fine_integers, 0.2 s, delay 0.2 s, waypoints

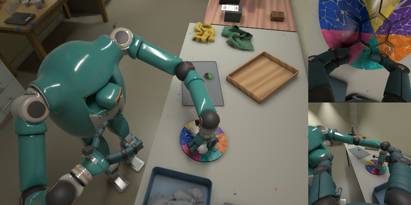R 377 -124 343, -5 100 -7, 100 5 4, 126, tips 0 -75 146, 12 74 147, -12 74 147. L 556 144 26, 0 -1 -100, 57 82 -1, 42, tips 0 29 130, 12 -30 131, -12 -30 131. Base. Camera 705 -303 937, -43 45 -78, 78 62 -6
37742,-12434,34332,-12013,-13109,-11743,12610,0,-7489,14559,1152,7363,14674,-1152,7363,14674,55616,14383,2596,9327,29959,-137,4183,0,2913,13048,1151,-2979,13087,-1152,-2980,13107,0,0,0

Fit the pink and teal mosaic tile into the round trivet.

37725,-12432,34404,-12000,-13136,-11760,12610,0,-7487,14560,1151,7360,14675,-1152,7360,14675,55617,14407,1748,9336,29955,-130,2721,0,1813,12548,1151,-2178,12833,-1152,-2282,12887,-63,36,1
